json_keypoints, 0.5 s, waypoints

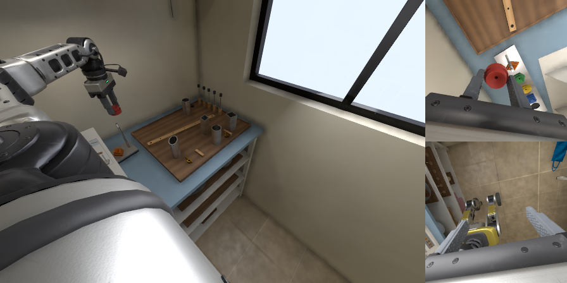R 250 -205 405, 0 0 -100, 0 -100 0, 110. L 222 720 206, 0 0 -100, -66 -75 0, 45. Base. Head 43 44. Camera 101 56 532, 53 49 -69, 68 -73 0
{"right": {"points": [249.7, -205.1, 525.3, 249.7, -140.1, 405.2, 249.6, -270.1, 405.3]}, "left": {"points": [222.2, 719.4, 326.1, 200.8, 695.4, 206.1, 243.1, 744.1, 206.2]}, "base": [0.0, 0.0, 0.000], "head": [0.751, 0.760]}

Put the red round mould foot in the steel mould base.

{"right": {"points": [249.1, -205.1, 525.4, 249.1, -140.1, 405.4, 249.0, -270.1, 405.4]}, "left": {"points": [221.6, 719.3, 326.7, 204.1, 699.7, 206.6, 238.8, 739.6, 206.7]}, "base": [-150.3, -0.1, 0.000]}
